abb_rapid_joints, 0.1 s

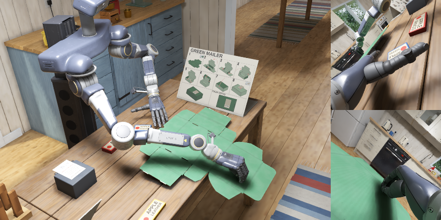R joints 29 61 -76 43 21 -25 45, 764 -266 -16, 37 -3 -93, 92 -6 38, 0, tips 15 41 124, 21 51 125, 4 50 125, -12 51 122, -28 53 109. L joints 73 62 -131 126 36 -28 9, 300 40 -2, 11 -23 -97, -42 87 -26, 96, tips 123 -19 41, 27 -144 96, 4 -154 102, -17 -145 97, -38 -123 85. Torso joints 480. Base. Camera 799 -1385 959, -25 83 -50, 96 26 -6
T_ROB_R: MoveAbsJ [29.4,60.7,-76.5,43.4,21.3,-24.6,45.4], vmax, fine, tool0;
T_ROB_R: g_MoveTo 0.0;
T_ROB_R: Set_thumb [14.7,41.4,123.6];
T_ROB_R: Set_index [21.0,51.2,125.4];
T_ROB_R: Set_middle [4.2,49.6,124.7];
T_ROB_R: Set_ring [-12.3,51.0,121.8];
T_ROB_R: Set_little [-27.8,53.0,109.5];
T_ROB_L: MoveAbsJ [73.4,62.0,-130.7,126.2,36.3,-27.5,8.6], vmax, fine, tool0;
T_ROB_L: g_MoveTo 96.0;
T_ROB_L: Set_thumb [123.0,-18.6,41.4];
T_ROB_L: Set_index [26.8,-143.6,96.5];
T_ROB_L: Set_middle [4.4,-153.7,102.0];
T_ROB_L: Set_ring [-17.3,-144.8,97.3];
T_ROB_L: Set_little [-38.0,-123.3,84.8];
Set_torso [480.4];
Set_base [0.0,0.0,0.0];

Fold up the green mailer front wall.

T_ROB_R: MoveAbsJ [29.4,60.6,-76.4,43.3,21.1,-24.6,45.5], vmax, fine, tool0;
T_ROB_R: Set_thumb [15.7,44.0,122.8];
T_ROB_R: Set_index [20.7,47.8,124.3];
T_ROB_R: Set_middle [4.3,48.8,124.2];
T_ROB_R: Set_ring [-12.3,51.2,121.8];
T_ROB_R: Set_little [-27.5,52.9,108.7];
T_ROB_L: MoveAbsJ [65.0,61.8,-124.5,119.6,41.0,-26.7,8.7], vmax, fine, tool0;
T_ROB_L: Set_thumb [122.8,-18.2,42.1];
T_ROB_L: Set_middle [4.4,-153.3,101.9];
T_ROB_L: Set_ring [-17.3,-144.8,97.2];
Set_base [-0.1,-0.1,0.0];
